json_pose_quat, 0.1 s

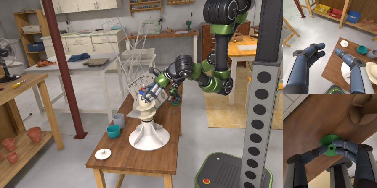R 544 -168 4, 0 0 -100, -35 -94 0, 12, tips 0 -14 129, 12 13 130, -12 18 131. L 316 551 422, 52 57 -64, 71 -70 -4, 24, tips 0 21 146, 12 -20 146, -12 -19 146. Base. Camera -232 1298 852, 55 -73 -41, -82 -57 -10
{"right": {"position": [0.544, -0.168, 0.004], "rotation": [0.002, -0.984, 0.179, 0.001], "gripper": 0.012, "thumb": [0.000, -0.014, 0.129], "index": [0.012, 0.013, 0.130], "middle": [-0.012, 0.018, 0.131]}, "left": {"position": [0.316, 0.551, 0.422], "rotation": [0.182, -0.837, -0.343, -0.385], "gripper": 0.024, "thumb": [0.000, 0.021, 0.146], "index": [0.012, -0.020, 0.146], "middle": [-0.012, -0.019, 0.146]}, "base": [0.000, 0.000, 0.000]}

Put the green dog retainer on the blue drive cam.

{"right": {"position": [0.544, -0.163, 0.016], "gripper": 0.000, "thumb": [0.000, -0.011, 0.128], "index": [0.012, 0.011, 0.129], "middle": [-0.012, 0.014, 0.129]}, "left": {"rotation": [0.182, -0.838, -0.342, -0.384], "index": [0.012, -0.021, 0.146]}}
